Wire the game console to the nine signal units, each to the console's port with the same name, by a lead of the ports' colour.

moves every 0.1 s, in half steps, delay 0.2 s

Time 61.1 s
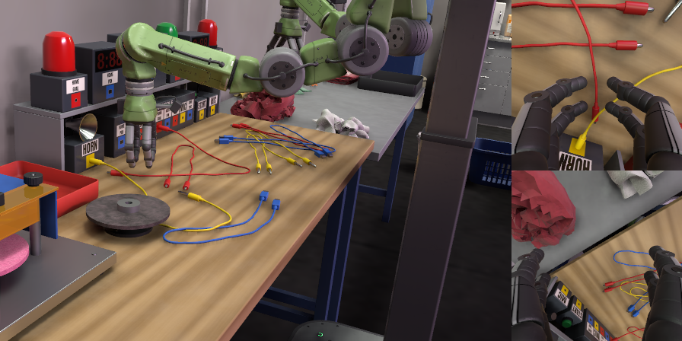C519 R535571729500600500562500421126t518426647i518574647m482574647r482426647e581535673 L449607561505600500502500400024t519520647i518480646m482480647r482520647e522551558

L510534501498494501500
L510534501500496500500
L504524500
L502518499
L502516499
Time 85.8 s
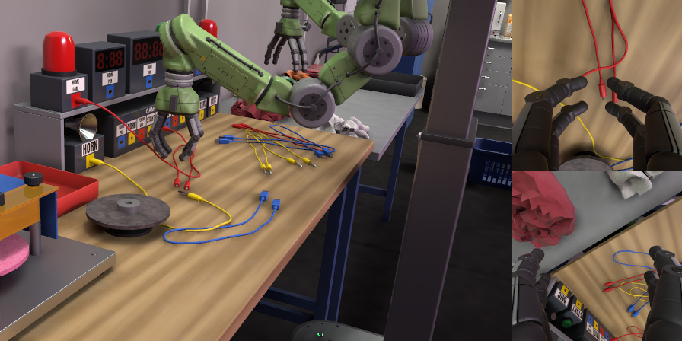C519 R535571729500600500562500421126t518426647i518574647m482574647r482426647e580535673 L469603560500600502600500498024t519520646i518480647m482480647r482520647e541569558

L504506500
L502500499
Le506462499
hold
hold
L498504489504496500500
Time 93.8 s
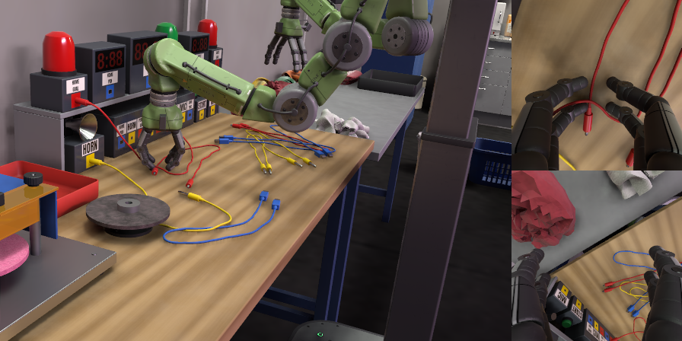C519 R535571729500600500562500421126t518426647i518574647m482574647r482426647e580535673 L456614580498599512599500516017t519516647i518483647m482481646r482519646e532570562

Lt500495500i500505500
Lt500495500i500505500m500504500r500496500
Lt500495500i500505500m500506500r500495500
Lt500495500i500505500r500495500
Lt500495500i500505500r500495500
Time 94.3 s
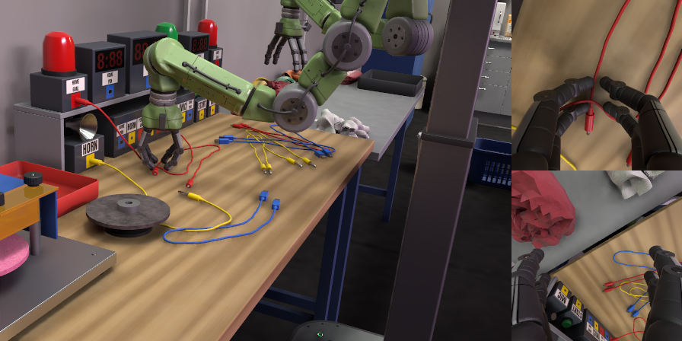C519 R535571729500600500562500421126t518426647i518574647m482574647r482426647e580535673 L456614580497599512599501516003t519509647i518490647m482483647r482516646e532570562

Lt500495500i500505500m500506500r500495500
Lt500495500i500506500m500506500r500495500
Lt500494500i500507499r500495500
Lm500506500r500495500
Li500507498m500506500r500494500
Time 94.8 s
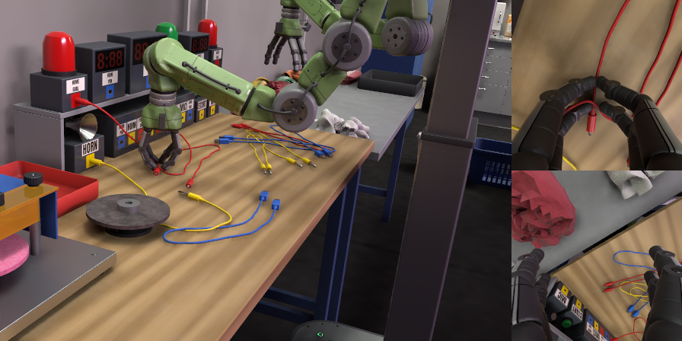C519 R535571729500600500562500421126t518426647i518574647m482574647r482426647e580535673 L456614580497599512599501516000t519505649i518493649m482488647r482510647e532570562

Lm500507500r500494500
Lm500502499r500494499
L509508504r500493499
L513504513r500492499
L515502529t499490495i500515494m500513496r500490496
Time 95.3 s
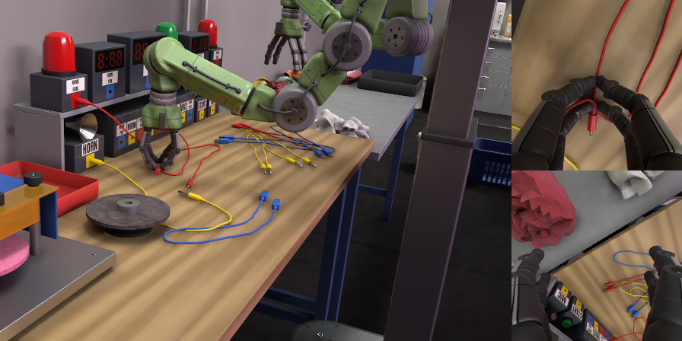C519 R535571729500600500562500421126t518426647i518574647m482574647r482426647e580535673 L456614581497599511599501516000t519505649i518493649m482487648r482507647e532570562

L518502543t499485492i500522489m500521492r500485492
L521502543t500489495i500515493m500515495r500492495
L519502535t500490495
L515502526t500493496i500513494m500511496r500494496
Lt500502498i500503496m500504498r500503499
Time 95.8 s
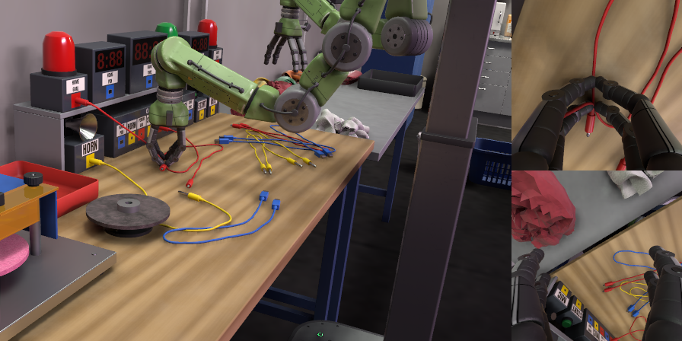C519 R535571729500600500562500421126t518426647i518574647m482574647r482426647e580535673 L459614589497599512599501517000t519504648i518493649m482488647r482504647e534571564

Lt500512498i500491497m500496499r500512500
Lt500515499i500487498m500493500r500515501
Lm500493500r500515501
Lt500506500m500493500r500508500
Lm500495500r500505500
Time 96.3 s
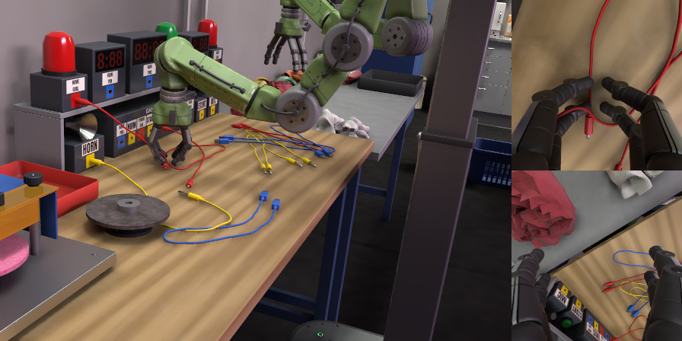C519 R535571729500600500561500421126t518426647i518574647m482574647r482426647e581535673 L461614591498599512599500516019t519518647i518483646m482483646r482516646e534571565

hold
L501498497r500501500
hold
Lm500501500r500499500
Lm500502500
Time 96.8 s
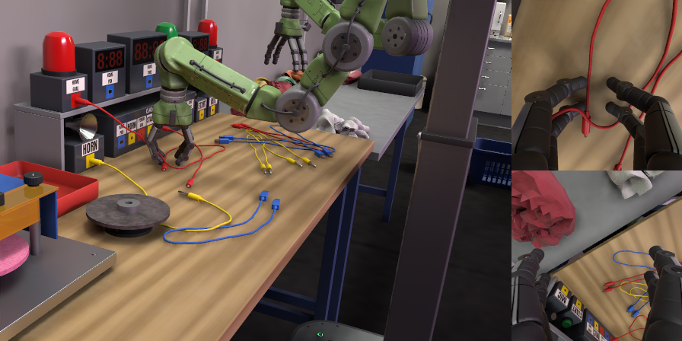C519 R535571729500600500562500421126t518426647i518574647m482574647r482426647e581535673 L461614591498599512599500516023t519519647i518480647m482478646r482520646e534571565

hold
hold
L502496499
L502494499
L502488499497500499500
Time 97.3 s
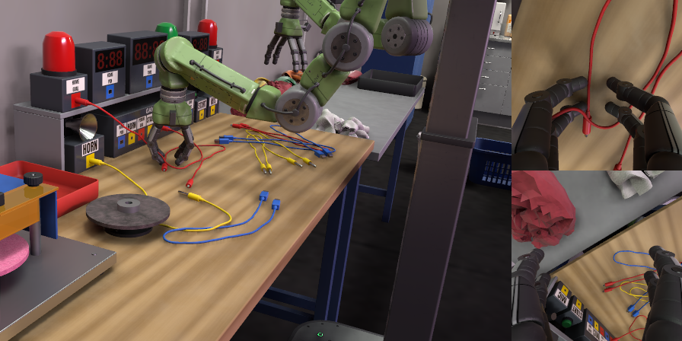C519 R535571729500600500562500421126t518426647i518574647m482574647r482426647e581535673 L461614591498599512599500516023t519519647i518480647m482480646r482519646e534571565

L502478499495500499500
L503472501493500500500
L501470502490500499500
L499478503490500499500
L499488503492500498500
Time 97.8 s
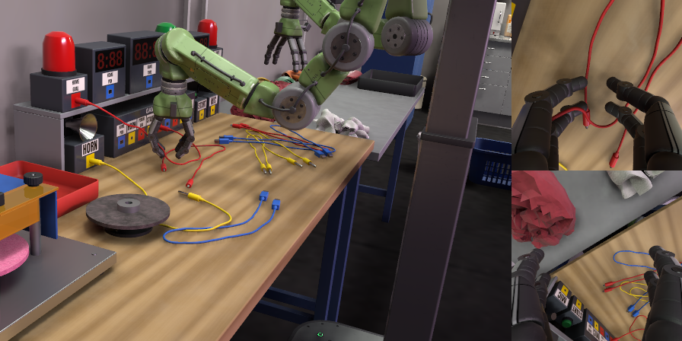C519 R535571729500600500562500421126t518426647i518574647m482574647r482426647e581535673 L461608591499600506599500516023t519519647i518480647m482480646r482519646e532569566

L502496499495500499500
L502498499497500499500
hold
hold
hold
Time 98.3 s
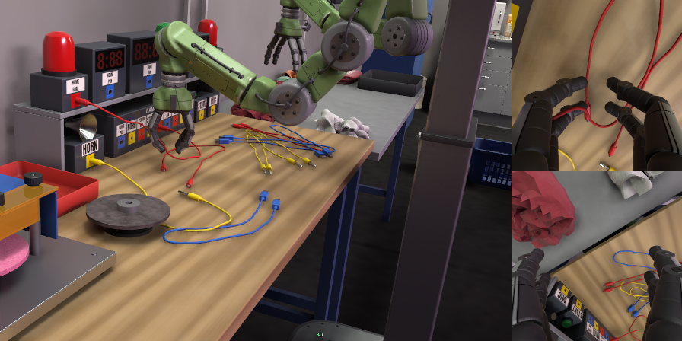C519 R535571729500600500562500421126t518426647i518574647m482574647r482426647e581535673 L460607592500600502599500516023t519519647i518480647m482480646r482519646e531568568

L502490492500508500500
L504480486500522500500
L504482484500548500500
L503490482500574500500
L502494480500586500500
L504496479500588500500
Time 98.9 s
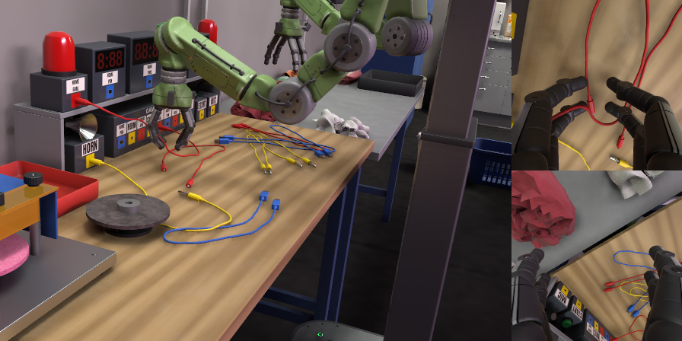C519 R535571729500600500562500421126t518426647i518574647m482574647r482426647e581535673 L461604589500600502599500490023t519519647i518480647m482480646r482519646e531567567

L504498479500588500500
L504498479500588500500
L502500480498590501500
L502500480498588501500
L504500479500588500500
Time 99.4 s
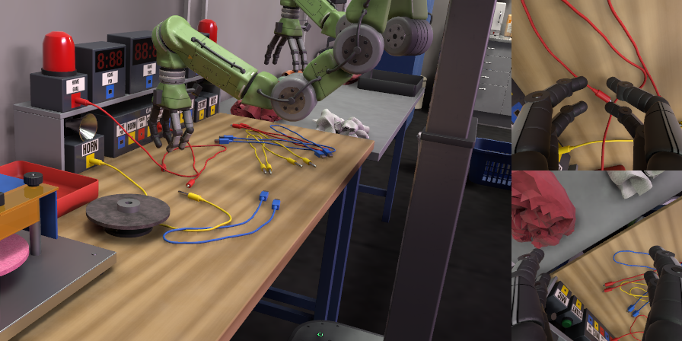C519 R535571729500600500562500421126t518426647i518574647m482574647r482426647e581535673 L461604583501600501553500415023t519519647i518480647m482480646r482519646e532564565

L504502479500588500500
L503502482500588500500
L503502482500588500500
L504504479500588500500
L505504481500588500500
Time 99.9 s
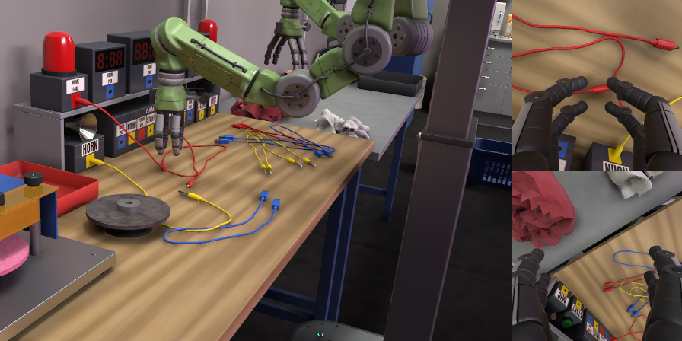C519 R535571729500600500562500421126t518426647i518574647m482574647r482426647e581535673 L462604579502600500481500402023t519519647i518480647m482480646r482519646e534562563

L505504481498586501500
L503504482498578501500
L505508481500550500500
L504510479500524500500
L504508486
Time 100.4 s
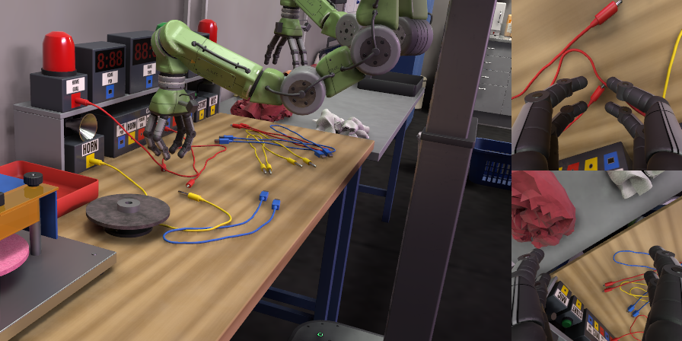C519 R535571729500600500562500421126t518426647i518574647m482574647r482426647e581535673 L462606574501600498419500442023t519519647i518480647m482480646r482519646e536560562

hold
hold
hold
L496504498501520502500
L492510498501540502500
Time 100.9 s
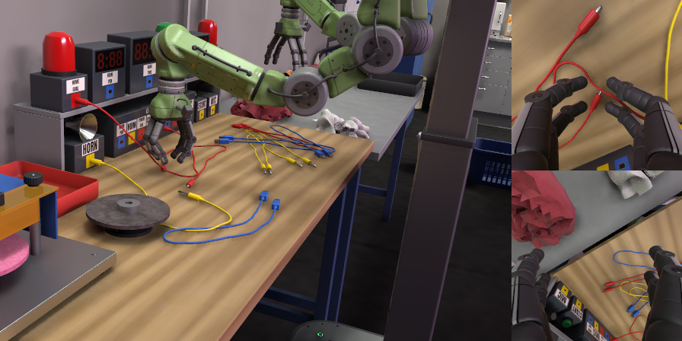C519 R535571729500600500562500421126t518426647i518574647m482574647r482426647e581535673 L463607571501600498415500447023t519519647i518480647m482480646r482519646e537561561

L492516498500546500500
L494520497500542500500t500497500i500503500m500502500r500498500
L496522498503528501500t500495500i500505500m500504500r500496500
L499522498501514502500
L499522498t500495500i500505500m500504500r500496500
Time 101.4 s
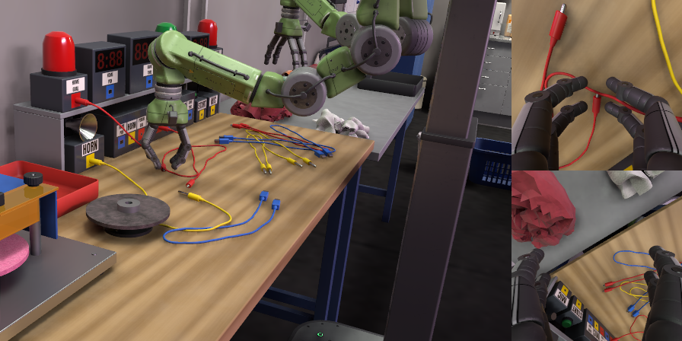C519 R535571729500600500562500421126t518426647i518574647m482574647r482426647e581535673 L460612571500600499402500479019t519517647i518482647m482481646r482518646e536561561

L502518499t500496500i500505500m500504500r500496500
L502510499500500500500m500504500r500496500
L503508498r500496500
Li500501500m500501500r500499500
L502510499t500496498i500505498m500505498r500495498
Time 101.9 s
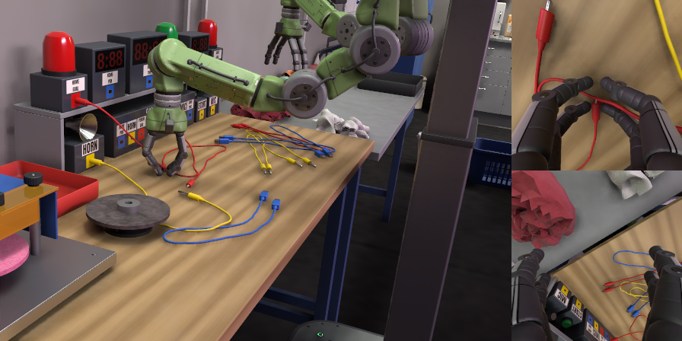C519 R535571729500600500562500421126t518426647i518574647m482574647r482426647e580535673 L460615571500600499402499481007t519511647i518488647m482486646r482513646e536562561

Lt500492497i500511495m500511496r500489496
Lt500488495i500517492m500517493r500484493
Lt500491496r500484493
hold
hold
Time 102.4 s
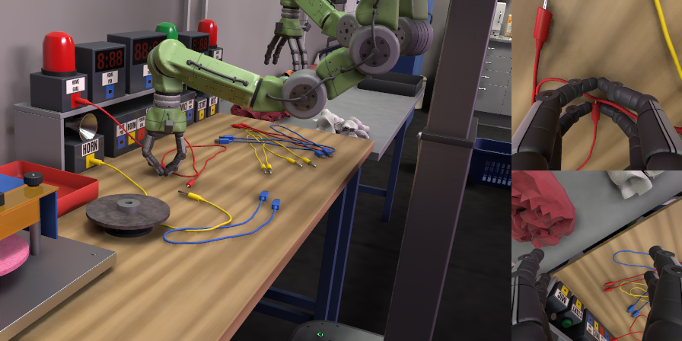C519 R535571729500600500562500421126t518426647i518574647m482574647r482426647e580535673 L460615571499600499402499481000t519508645i518494644m482487645r482511645e536562561

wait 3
Lt500499499i500503499m500506498r500494498
Lt500503501i500498501m500502500r500498500
Li500497501
hold
Lt500496498i500505497m500508497r500492497
Lt500491496i500512494m500515494r500485494
Lt500491496i500513494m500516494r500484493
hold
Lm500515494
hold
hold
L502500499500500500500
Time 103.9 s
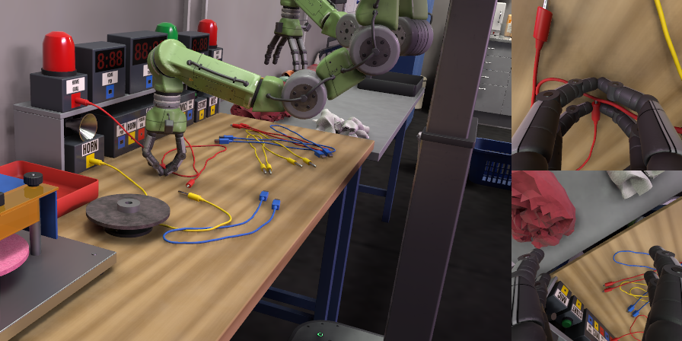C519 R535571729500600500562500421126t518426647i518574647m482574647r482426647e580535673 L460615571499600499402499481000t519506644i518495643m482488645r482511645e536562561

hold
Li500510495
Lt500494496
Li500509495
Lt500496497i500507496m500513495r500487494
Lt500503500i500497501m500503499r500497499
L503502498t500504501i500495502m500502500r500498500
L505508497499500498500t500503501
L505510497t500499500i500501500m500505498r500494498
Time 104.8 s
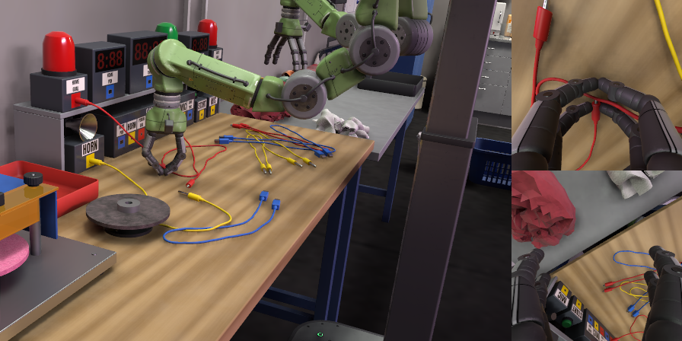C519 R535571729500600500562500421126t518426647i518574647m482574647r482426647e581535673 L460615571499600499402499481000t519508644i518494643m482488645r482512645e536562561

Lt500493498i500508497m500511496r500488496
L505510497499498498500t500490496i500513494m500515494r500484493
Lm500515494
Lt500497499i500505498m500510497r500489496
Lt500503501i500496501m500501500r500498500
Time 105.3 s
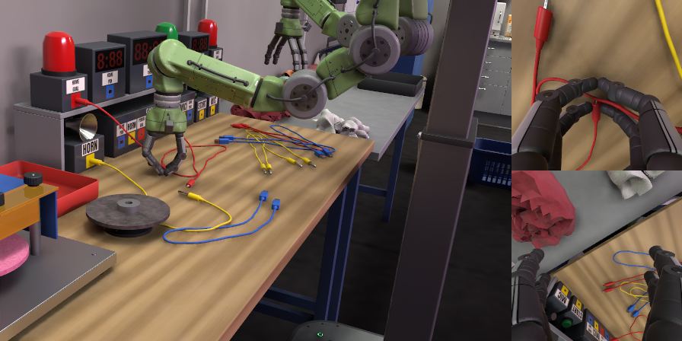C519 R535571729500600500562500421126t518426647i518574647m482574647r482426647e580535673 L460615571499600499402499481000t519506644i518495643m482488645r482511645e536562561

hold
Li500497501
Lt500499500i500502500m500505499r500494499
Lt500493498i500510496m500512496r500488496
Lt500491496i500513494m500515494r500484494
hold
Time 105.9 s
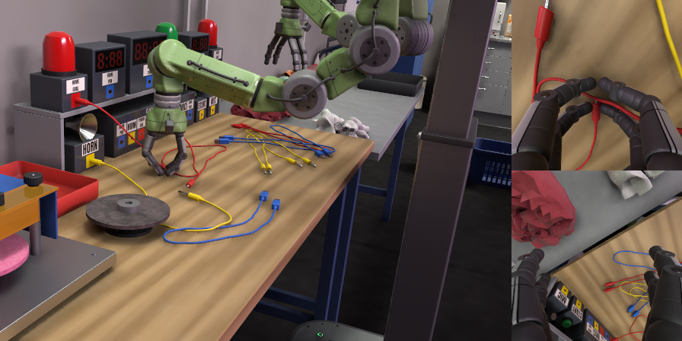C519 R535571729500600500562500421126t518426647i518574647m482574647r482426647e580535673 L460615571499600499402499481000t519508644i518494644m482488645r482512645e536562561

Lt499500500i500501500m500505499r500494499
Lt500503501i500497501m500502500r500498500
hold
Lm500502500
Lt500496498i500506497m500509497r500491497
